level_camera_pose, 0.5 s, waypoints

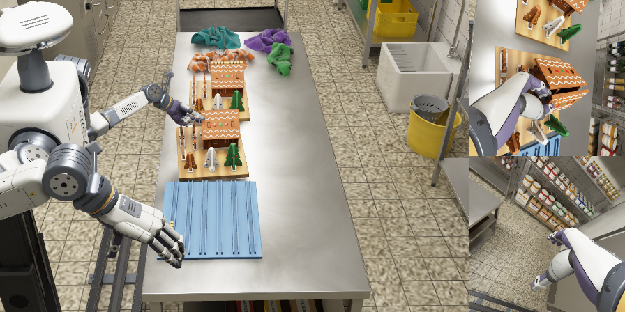R -154 760 746, 0 100 0, 100 0 1, 96, tips 15 -12 123, 21 106 124, 4 106 125, -13 107 122, -28 104 102. L -113 1196 1882, 91 27 -32, -3 -72 -69, 3, tips 15 -36 124, 23 -54 125, 7 -54 124, -10 -43 56, -21 -39 53. Base. Camera 2189, 0 59 81, 100 -1 0
R462690436500600500600500501096t500500500i500500500m500500500r500500500l500500500 L472799721591527468497428431003t500500500i500500500m500500500r500500500l500500500 B500500500

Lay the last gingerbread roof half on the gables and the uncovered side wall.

R461690436 L472800722591527468497428430000t500484494i499507497m499506497l501500500
